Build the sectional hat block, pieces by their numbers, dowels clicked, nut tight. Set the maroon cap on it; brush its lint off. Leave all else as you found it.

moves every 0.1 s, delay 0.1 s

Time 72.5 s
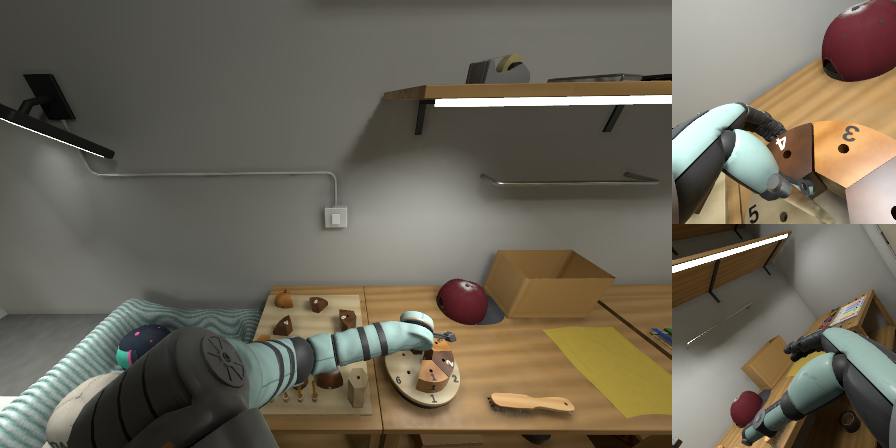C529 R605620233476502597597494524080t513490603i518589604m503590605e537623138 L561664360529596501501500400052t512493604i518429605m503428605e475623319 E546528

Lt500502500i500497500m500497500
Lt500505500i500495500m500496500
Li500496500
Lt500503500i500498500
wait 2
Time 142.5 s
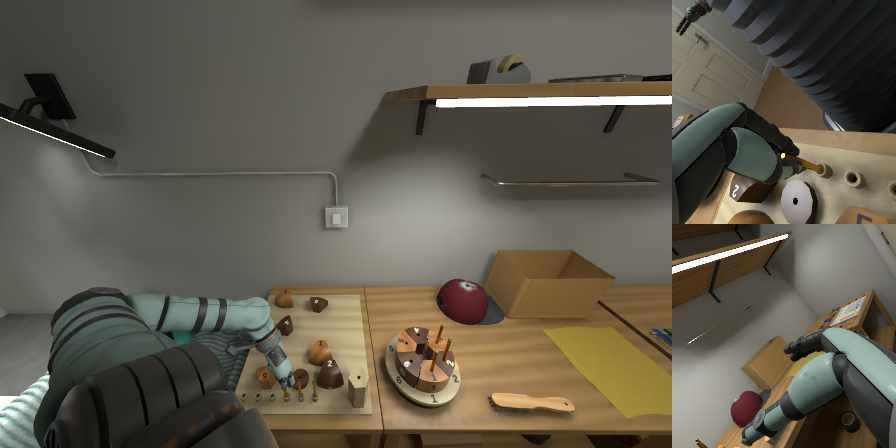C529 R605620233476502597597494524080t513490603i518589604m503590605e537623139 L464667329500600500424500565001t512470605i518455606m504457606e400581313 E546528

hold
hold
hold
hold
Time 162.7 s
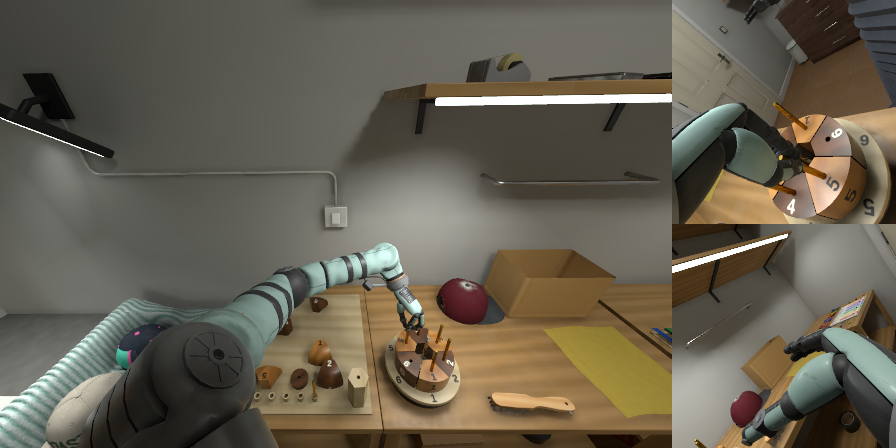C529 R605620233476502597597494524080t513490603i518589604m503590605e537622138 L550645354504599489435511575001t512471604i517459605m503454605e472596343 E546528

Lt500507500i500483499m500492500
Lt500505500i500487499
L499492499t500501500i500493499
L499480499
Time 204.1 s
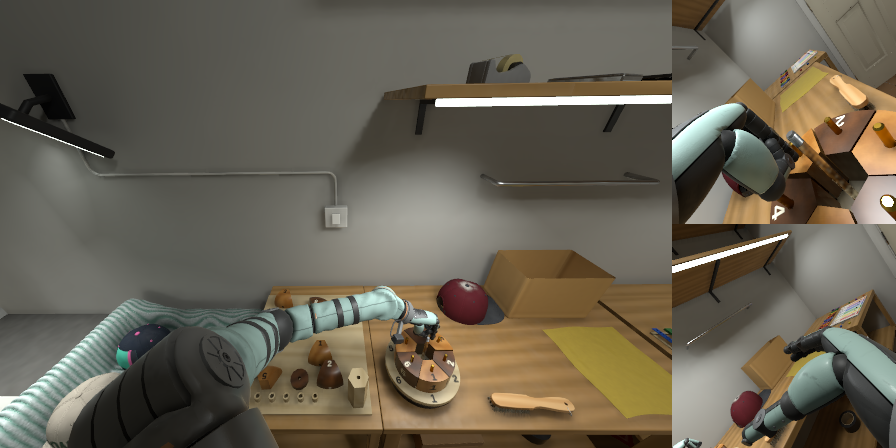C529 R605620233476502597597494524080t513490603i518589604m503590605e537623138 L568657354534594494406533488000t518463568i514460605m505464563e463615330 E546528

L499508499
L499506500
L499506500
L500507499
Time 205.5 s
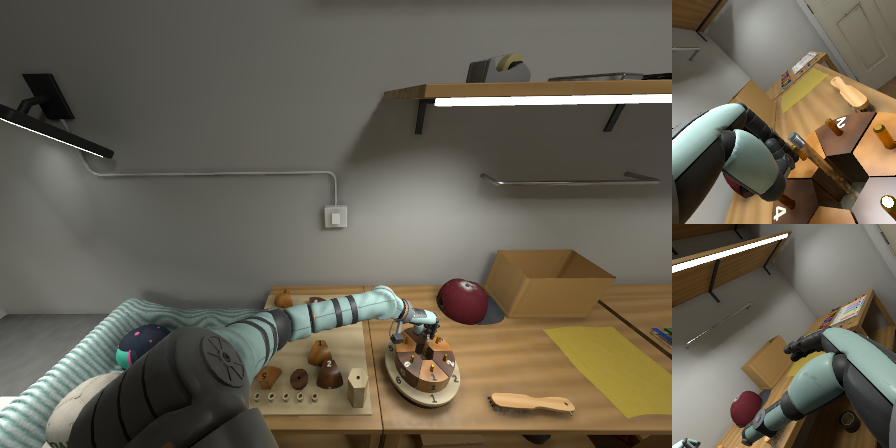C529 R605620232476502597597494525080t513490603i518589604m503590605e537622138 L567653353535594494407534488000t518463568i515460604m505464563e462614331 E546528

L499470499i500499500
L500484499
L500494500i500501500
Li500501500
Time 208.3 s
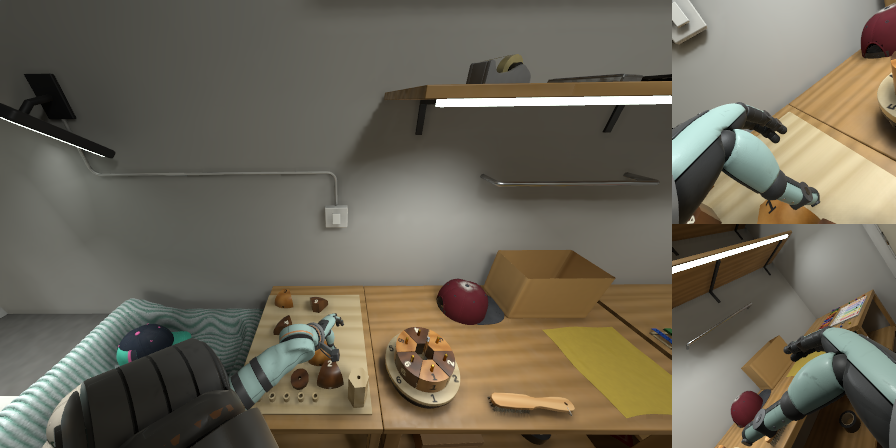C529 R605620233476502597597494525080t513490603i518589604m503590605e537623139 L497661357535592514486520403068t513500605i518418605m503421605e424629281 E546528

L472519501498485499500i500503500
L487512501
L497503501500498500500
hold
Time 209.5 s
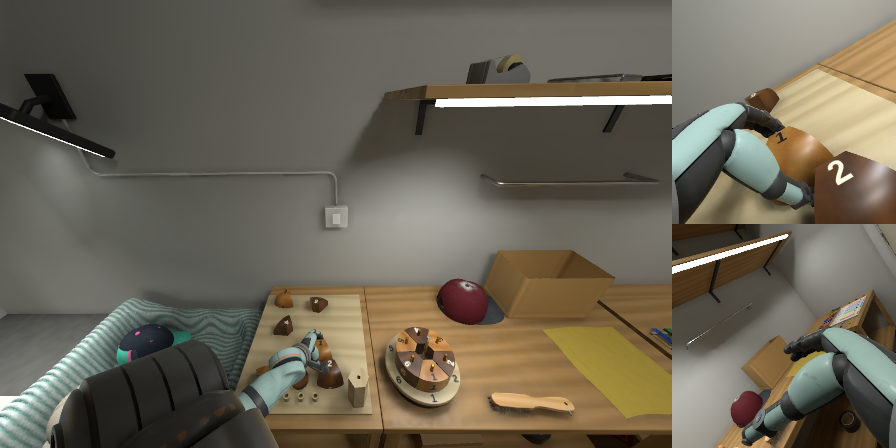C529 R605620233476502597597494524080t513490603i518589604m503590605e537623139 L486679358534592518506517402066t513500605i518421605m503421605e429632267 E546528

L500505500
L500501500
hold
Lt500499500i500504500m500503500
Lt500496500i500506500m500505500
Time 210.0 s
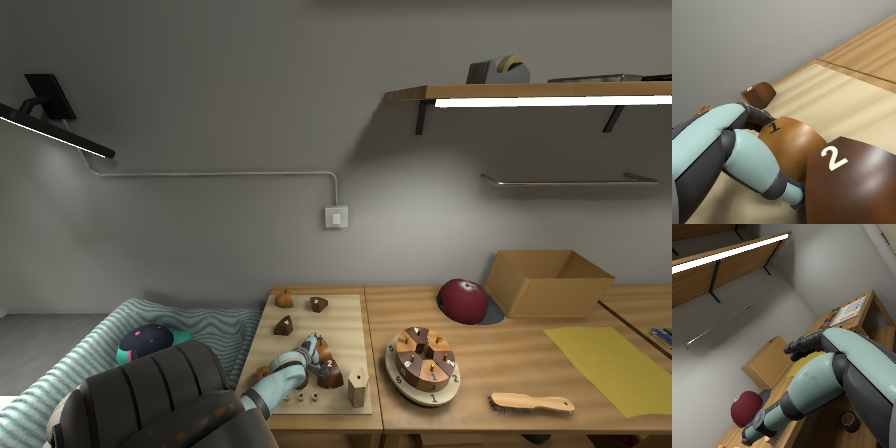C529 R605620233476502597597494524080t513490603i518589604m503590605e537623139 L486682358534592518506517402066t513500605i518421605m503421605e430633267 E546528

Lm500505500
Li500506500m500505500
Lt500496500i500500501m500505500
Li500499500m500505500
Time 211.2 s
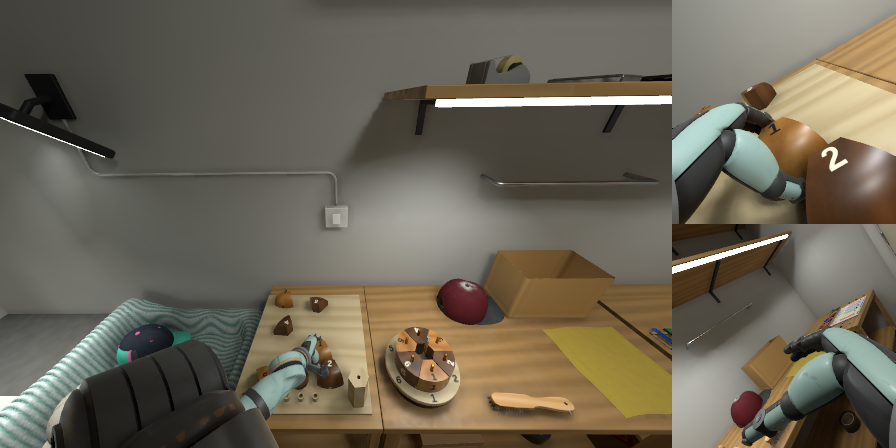C529 R605620233476502597597494524080t513490603i518589604m503590605e537623139 L486682358534592518506517402050t513493605i517430606m503430605e430633267 E546528

hold
L501486501
L501471501e492496502
L504460500e492496504
L510455497498500501500
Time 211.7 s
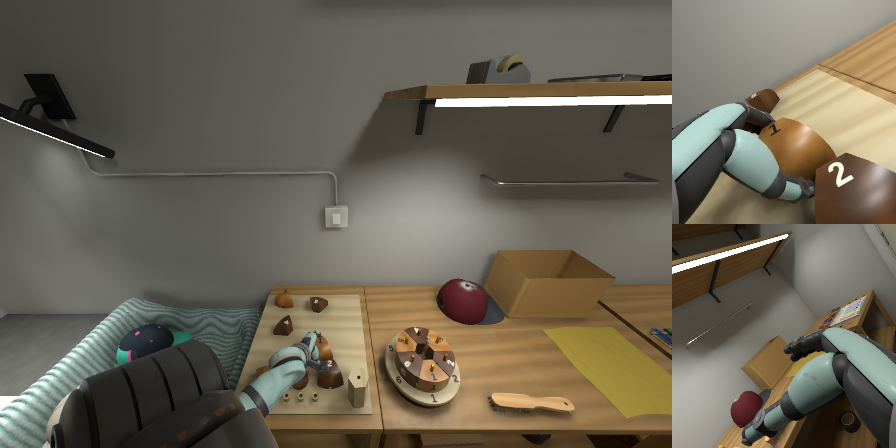C529 R605620233476502597597494524080t513490603i518589604m503590605e537623139 L486676358534592518506517402050t513493605i518430606m503430605e429632268 E546528

L530460491493500503500
L551468486490500505500e539516523
L562473483490500507500e544514533
L565476482492500507500e547510538
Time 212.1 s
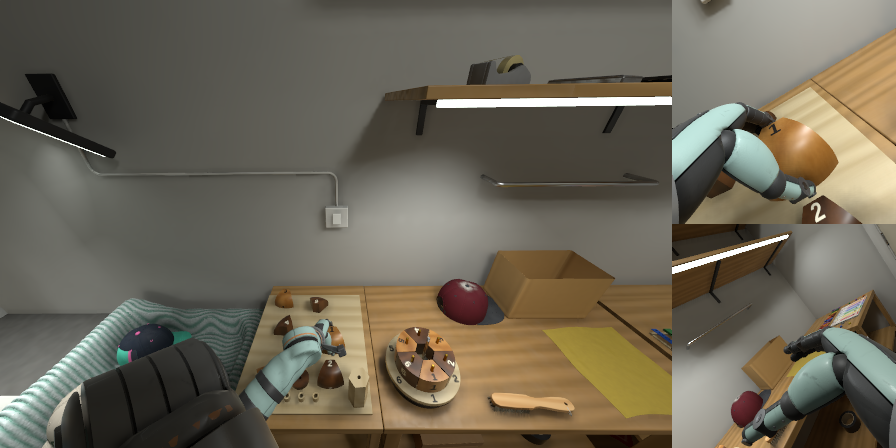C529 R605620233476502597597494524080t513490603i518589604m503590605e538623139 L499659354530595510506509401050t513493605i518430605m503430605e437635273 E546528

L565479481495500506500e547505538
L564480480499500504500e546501536
L563480480502500501500e542496533
L562481480504501498500e540492532
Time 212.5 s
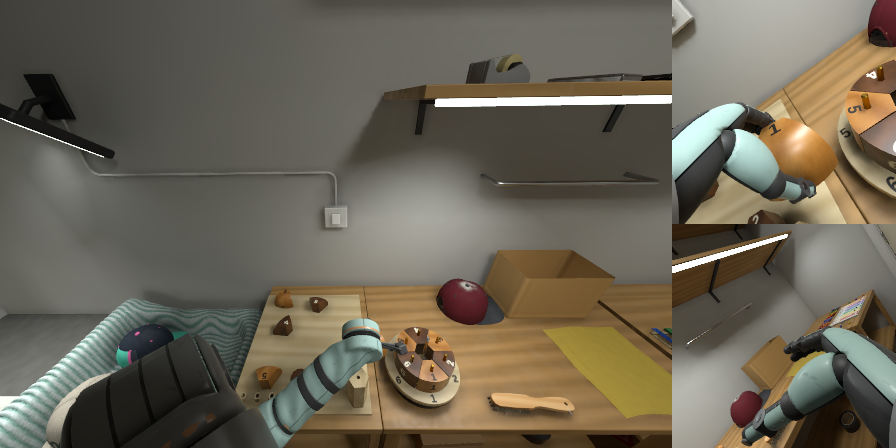C529 R605620233476502597597494524080t513490603i518589604m503590605e537623138 L526650344521598504506502400050t513493605i518430605m503430605e457638289 E546528

L561481479506501494500e538489528
L557482480507500491500t500477496m501509498e536488524
L545486485505500492500e529490515
L530491489503500493500e521494505
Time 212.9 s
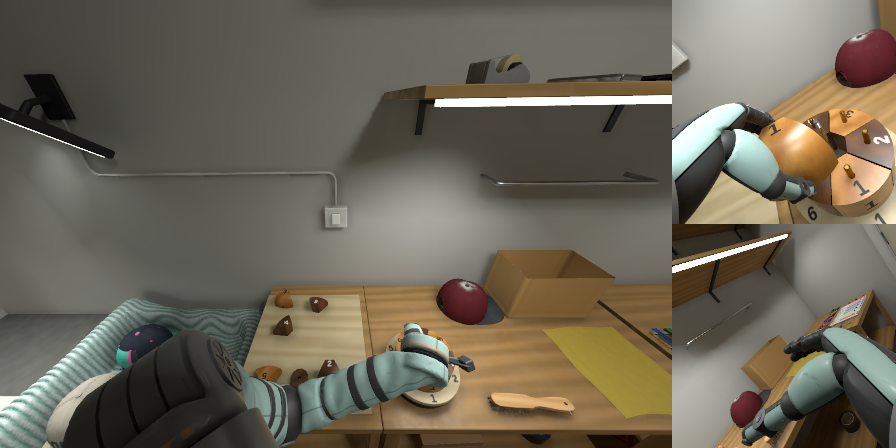C529 R605620233476502597597494524080t513490603i518589604m503590605e537623138 L553642335528595513506511401050t513493605i518430605m503430605e475633301 E546528

L515494494
hold
hold
hold
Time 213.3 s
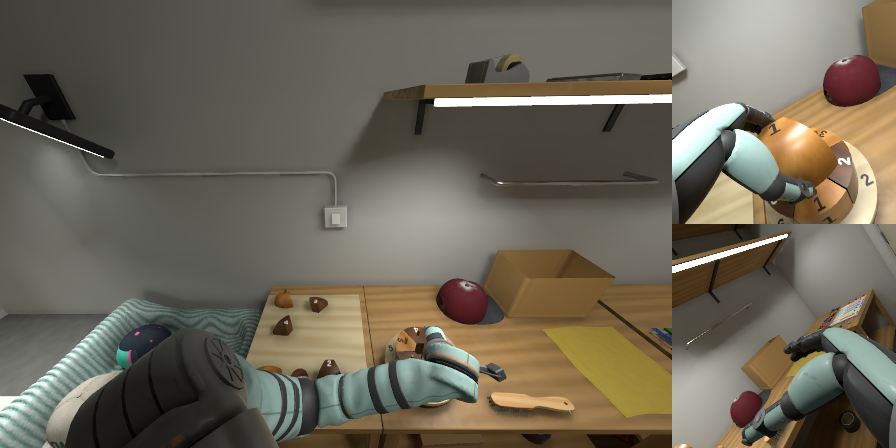C529 R605620233476502597597494524080t513490603i518589604m503590605e537622138 L562639333533593516507514401050t512493604i518431605m504430605e480632302 E546528

hold
hold
hold
L499499501
hold
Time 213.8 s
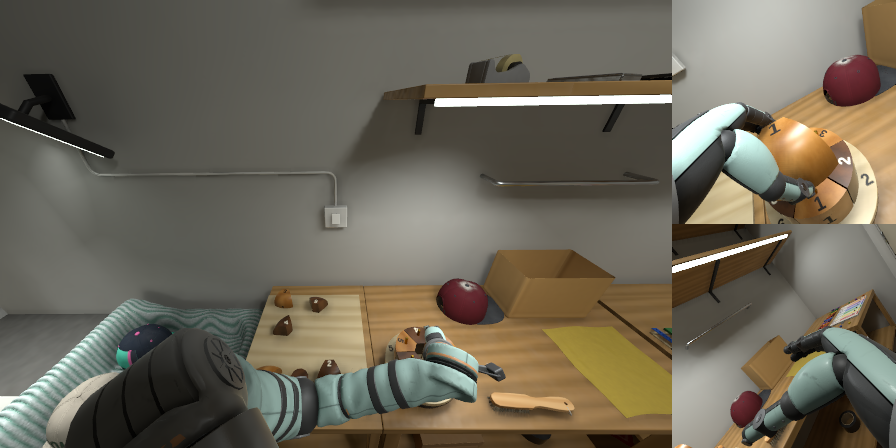C529 R605620233476502597597494524080t513490603i518589604m503590605e537623138 L562640333533593515507514401050t512493604i518431605m504430605e480632302 E546528

hold
hold
L499511501502500500500
L498523502504500500500t502477497
L498524503503499500500
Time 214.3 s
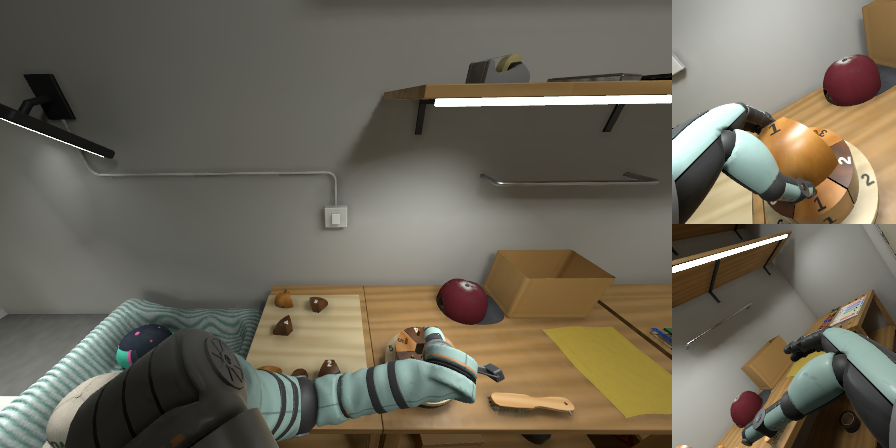C529 R605620233476502597597494524080t513490603i518589604m503590605e537622138 L562642333533593516507515401050t512493604i518431605m504430605e479632303 E546528

L498519504
L498510503
L499502501
hold
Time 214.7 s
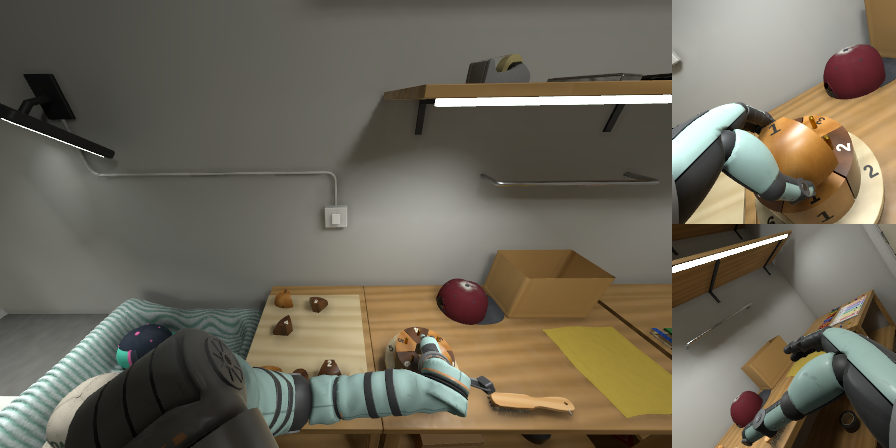C529 R605620233476502597597494524080t513490603i518589604m503590605e537622138 L562651334533592519508518402050t512493604i518431605m504430605e476632304 E546528

hold
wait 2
L499503500e498498504
L499507500
L499505500
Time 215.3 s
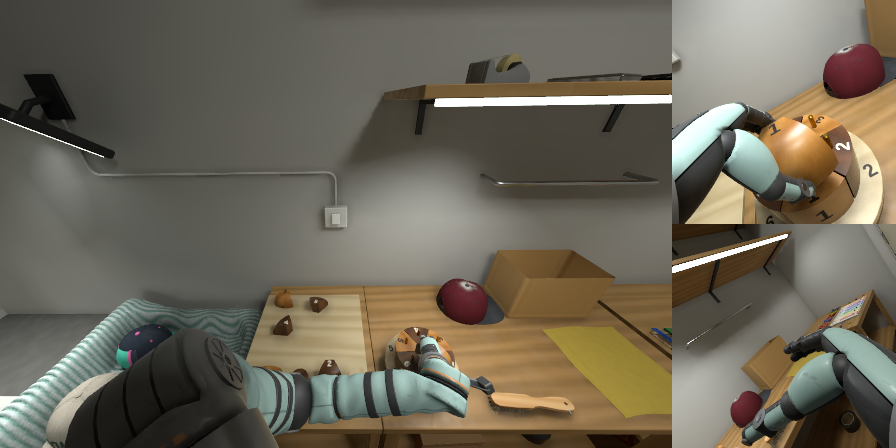C529 R605620233476502597597494524080t513490603i518589604m503590605e537623139 L562652335533592519508518402050t512493604i518431605m504430605e476632305 E546528

hold
hold
hold
L500504500
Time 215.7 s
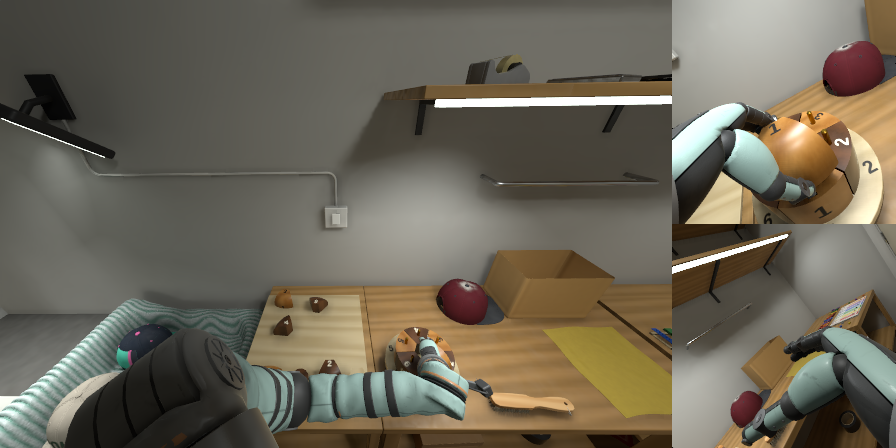C529 R605620233476502597597494524080t513490603i518589604m503590605e537623139 L562653334533592519508518402050t513493604i518431605m504430605e476632305 E546528

L500509500
L499511500
L499511500500501501500
L500507500
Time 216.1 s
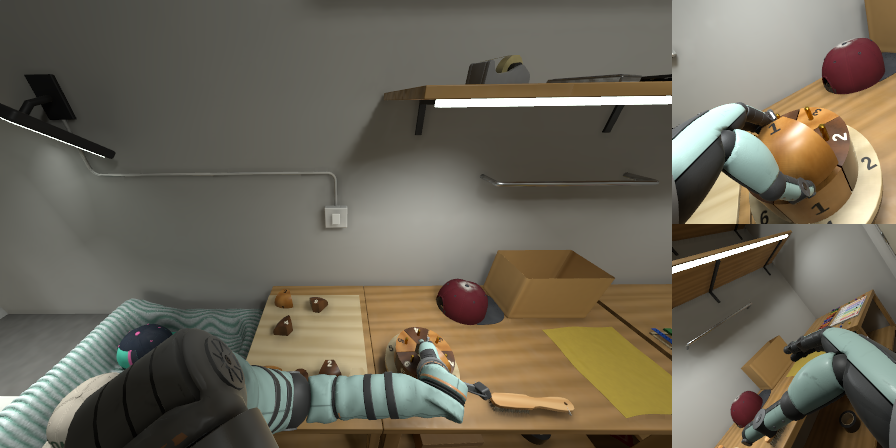C529 R605620233476502597597494524080t513490603i518589604m503590605e537623139 L562656334533592519508518402050t513493604i518430605m504430605e475632305 E546528

L500503500500500500500
hold
hold
Lt501488500i500506500m500505500
L500500501t500501500i500501500m500501500
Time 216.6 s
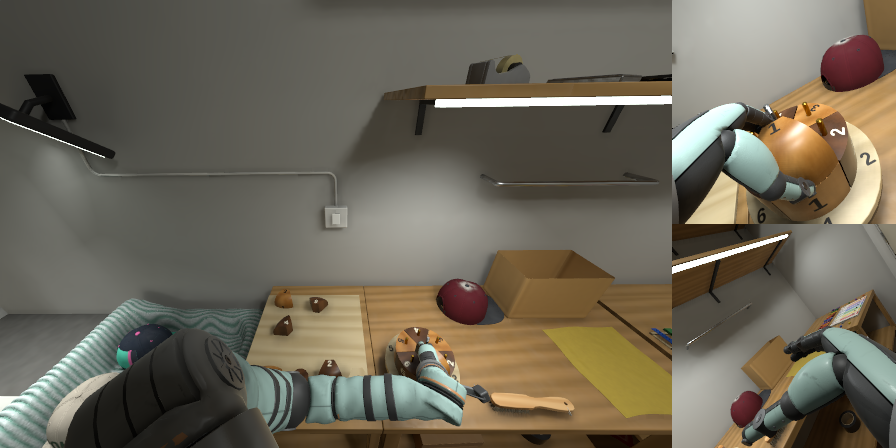C529 R605620233476502597597494524080t513490603i518589604m503590605e537623139 L562658334533592519508518402050t513494604i518430605m504430605e475632305 E546528

Li500499500m500499500
L500500500t500501500i500498500m500498500
Lt500501500i500498500m500497500
Lt500502500i500497500m500497500
Lt500503500i500495500m500496500
Lt500502500i500495500
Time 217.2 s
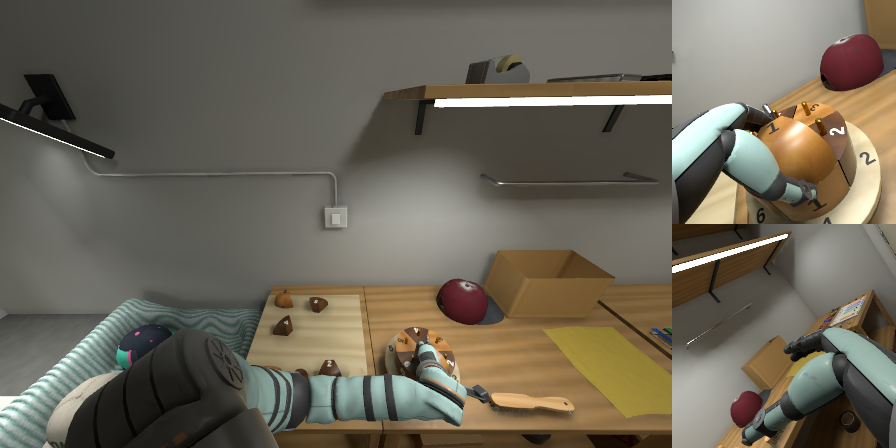C529 R605620233476502597597494524080t513490603i518589604m503590605e537623139 L562658334533593519508518402056t513496604i518428606m504427605e475632305 E546528

Li500497500
hold
L499493500i500501500m500499500
L499483500t500499500
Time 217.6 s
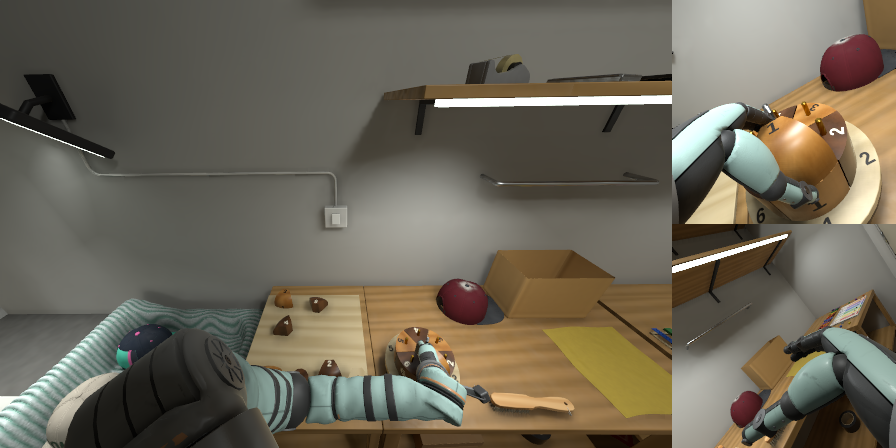C529 R605620233476502597597494524080t513490603i518589604m503590605e537623139 L562657334533593519508518402062t513498605i518423606m504424605e475632305 E546528

L500476500e505499500
L500473498e507499499
L500478491
L501489480
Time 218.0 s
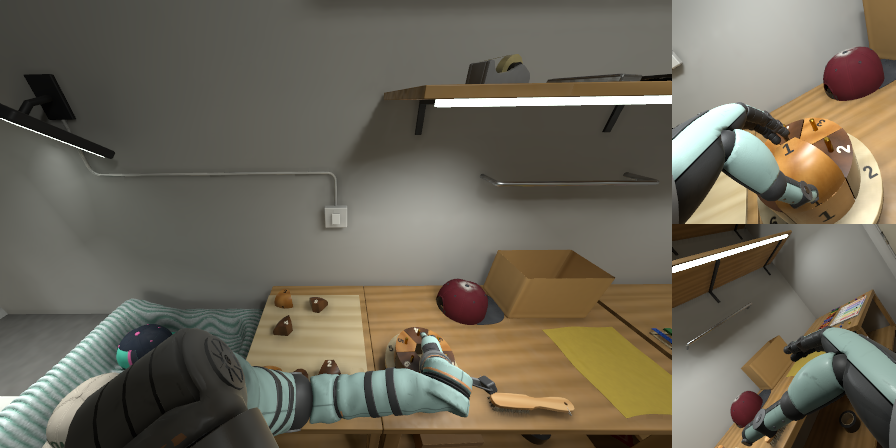C529 R605620233476502597597494525080t513490603i518589604m503590605e537623139 L562648333533593519507518402061t513498604i518424606m504424605e477632305 E546528

L502500478
L501506486
L500509494
L500509499
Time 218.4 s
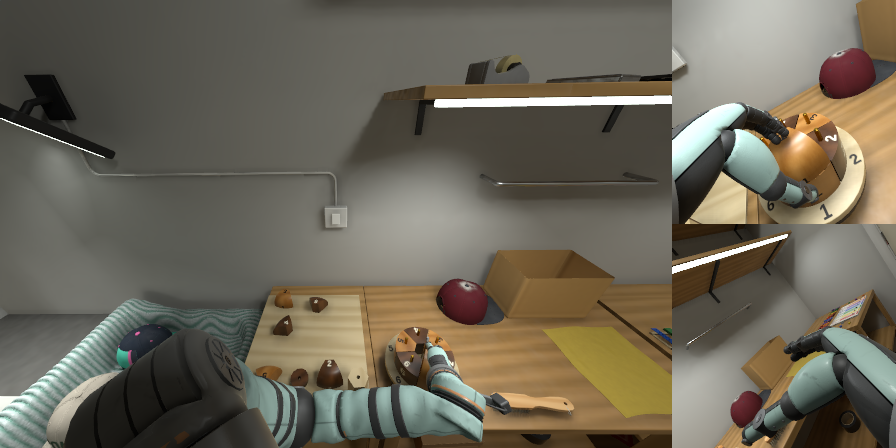C529 R605620233476502597597494524080t513490603i518589604m503590605e537623139 L562648326533593520507518402061t513498604i518424606m504424605e478633299 E546528

L500507501
L500506501
Lm498502501
Lm498503502
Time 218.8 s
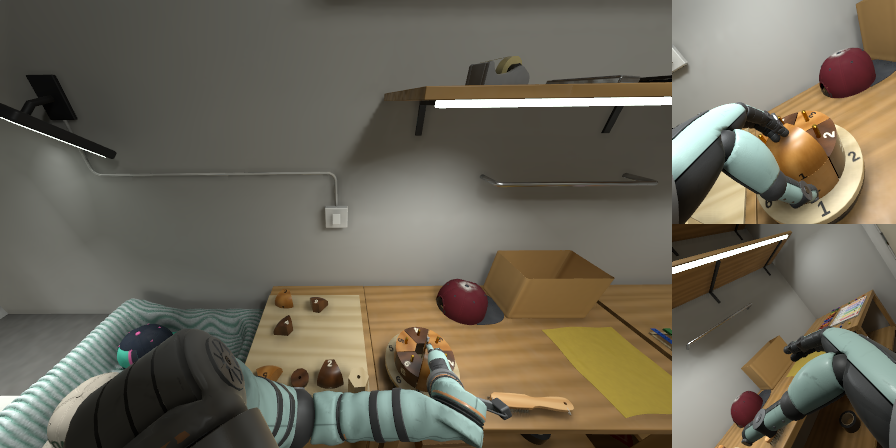C529 R605620233476502597597494524080t513490603i518589604m503590605e537623139 L563649326533592521508520402062t513498604i518424606m505421604e478634299 E546528

hold
L498497502498502501500t500502500i500498500m497502502
L494484500499506501500e495499507
L487478501498514503500m498501501e483497518
L477484502496525506500m501499500e466491531
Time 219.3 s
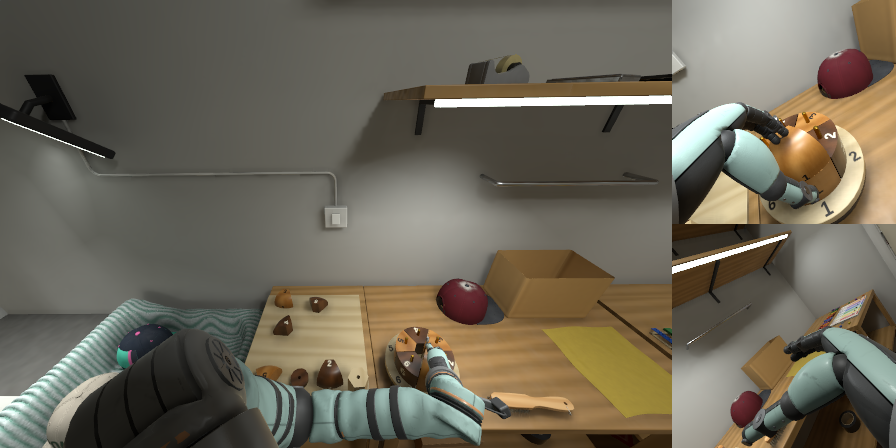C529 R605620233476502597597494525080t513490603i518589604m503590605e537623139 L561646325532593520503520402063t513499604i518423606m502423606e477633300 E546528

L471492502495532507500e452483542
L468495502495535508500m501499499e448474546
L467497502495535508500e447465545
L466499502495535507500
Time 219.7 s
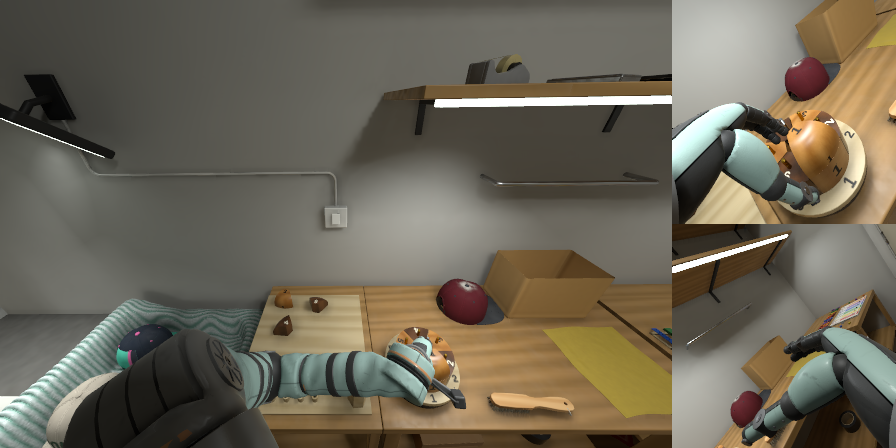C529 R605620233476502597597494525080t513490603i518589604m503590605e537623139 L550642325526596501459512410064t513499604i518422606m503422606e459626317 E546528

L465502502495536507500
L464506501495537506500
L462508500494536505500
L460508501494536504500
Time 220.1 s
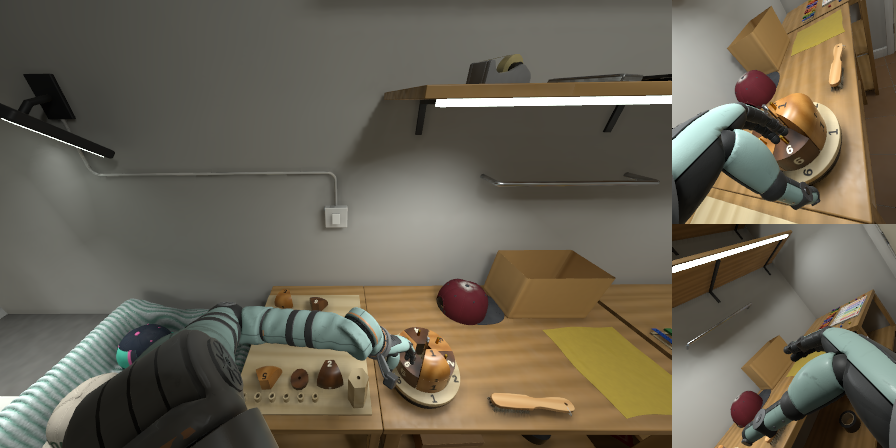C529 R605620233476502597597494525080t513490603i518589604m503590605e537623138 L534644325511598484417500445064t513499604i518422606m503422605e436606331 E546528

L458508502495536502500e472452509
L455509502496536500500e477460503
L451509502497536498500e479468498
L447509501497535495500e478480491
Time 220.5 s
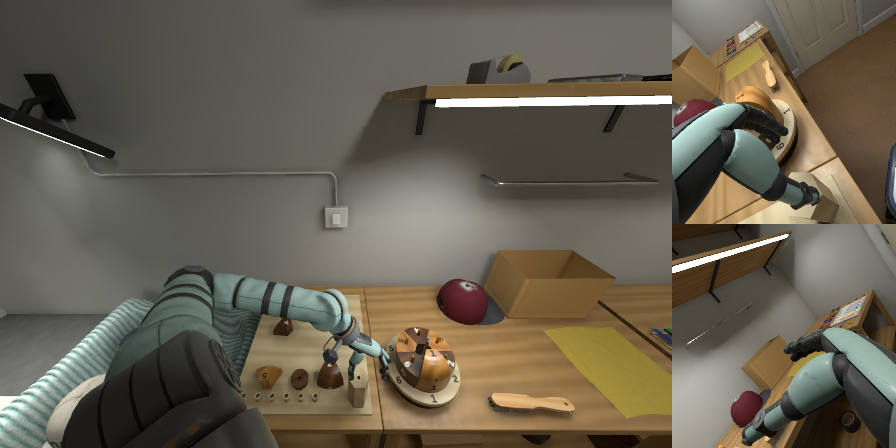C529 R605620233476502597597494525080t513490603i518589604m503590605e537623138 L515649325495597475400495497064t513499604i518422606m503422605e424585335 E546528

L444510500498534493500
L440510500500533491500
L438511503502530490500
L438512509504526490500
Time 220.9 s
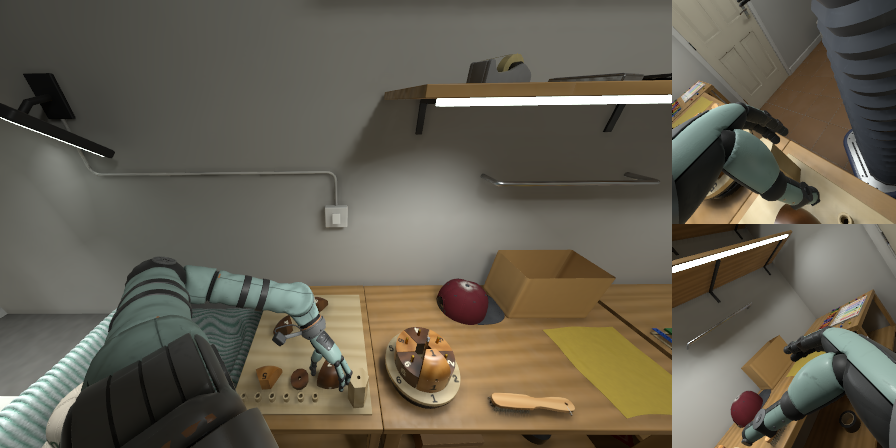C529 R605620233476502597597494525080t513490603i518589604m503590605e537622138 L490653325493597477412505548064t513499604i518422606m503422605e413578330 E546528

L439512510505522492500
L438512507507518494500
L438511501509513496500
L440511493509509498500
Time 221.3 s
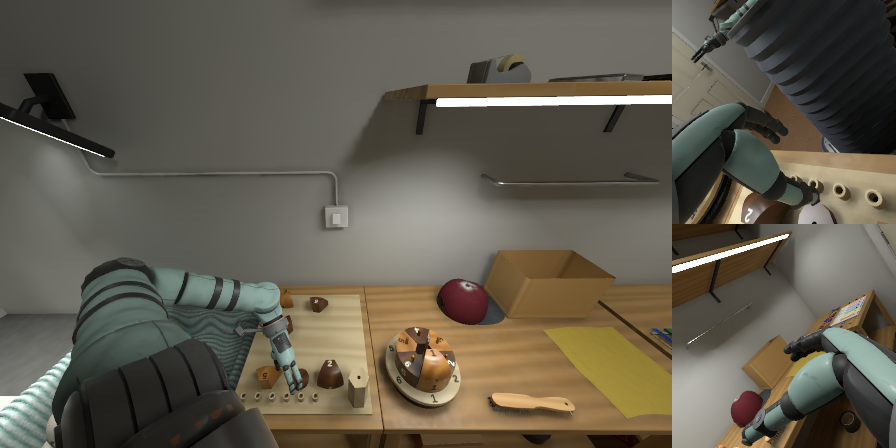C529 R605620233476502597597494525080t513490603i518589604m503590605e537622138 L463659328501599486435511575064t513499604i518422606m503422605e405572322 E546528

L449509489508506500500
L462507489506503501500
L478504493504502502500
L492501498
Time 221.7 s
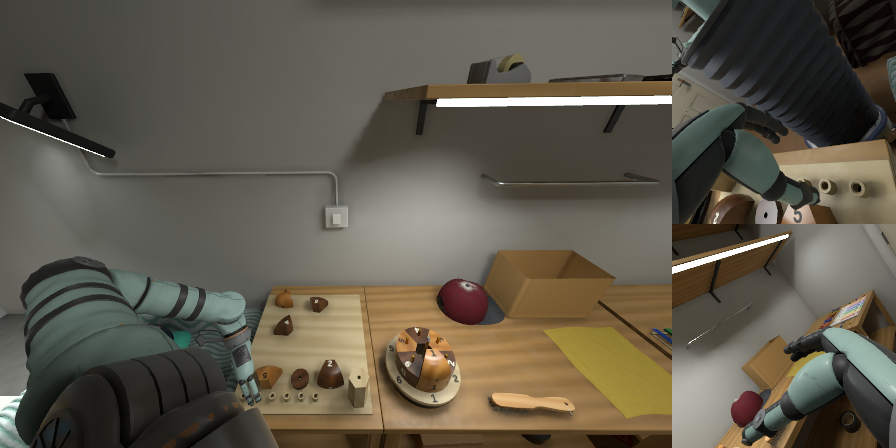C529 R605620233476502597597494525080t513490603i518589604m503590605e538623139 L441663325502600497442504582064t513499604i518422606m503422605e397565314 E546528

L499499500
hold
hold
hold
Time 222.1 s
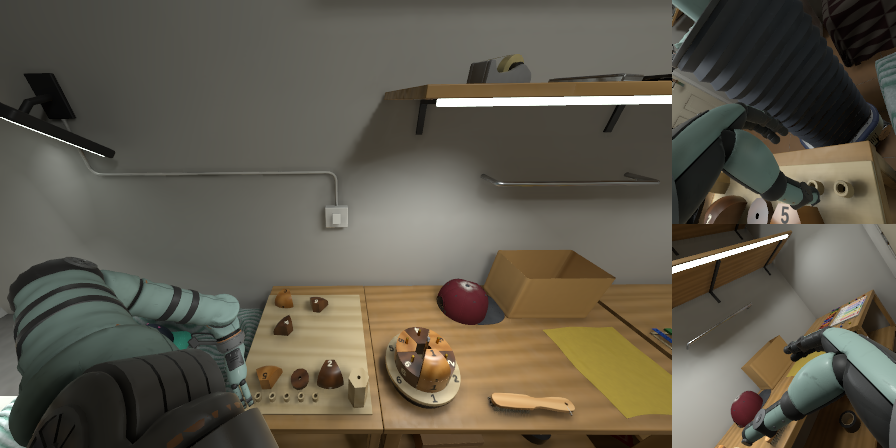C529 R605620233476502597597494524080t513490603i518589604m503590605e538622138 L439664325501600499443502582064t513499604i518422606m503422605e397564312 E546528

hold
L502499499
hold
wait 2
B499500497
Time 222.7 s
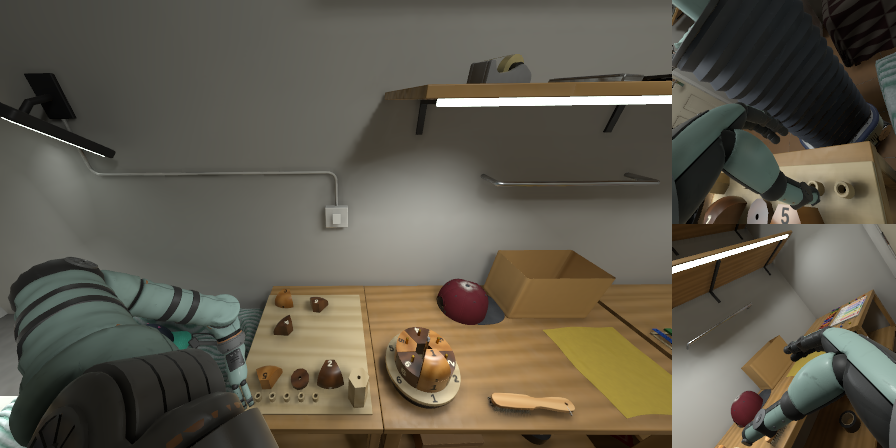C529 R605620233476502597597494524080t513490603i518589604m503590605e538622138 L439664324501600499443502582064t513499604i518422606m503422605e397565313 E546528

B498501487
L501498499 B497502474
B496502462
B495502450
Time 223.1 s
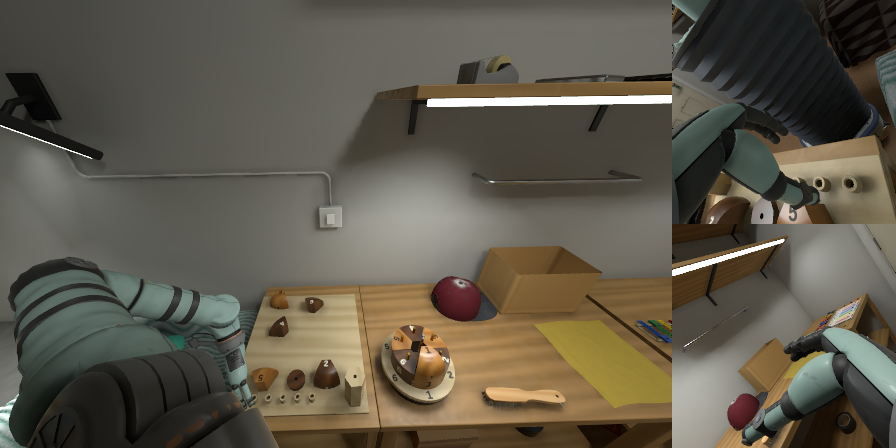C529 R605620233476502597597494525080t513490603i518589604m503590605e537623139 L439664324501600499443501582064t513499604i518422606m503422605e396565313 E546528

B494503440
B493504434
B492504430
B492504427
